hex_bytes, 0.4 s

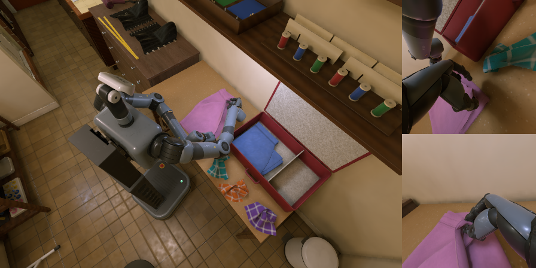R 223 1172 908, -54 57 62, 75 0 66, 0, tips 16 32 123, 24 48 124, 6 48 122, -14 43 56. L 49 1155 550, -10 98 17, -89 -2 -45, 31, tips 17 -14 123, 27 -80 125, 6 -43 75, -13 -41 67. Base. Camera 1218, 0 88 47, 100 0 0

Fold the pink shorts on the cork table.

7F38187FB800800800FFF800800800800800800800800800800800800800800800800800800AC2800800800800800800800800800800800800800800800
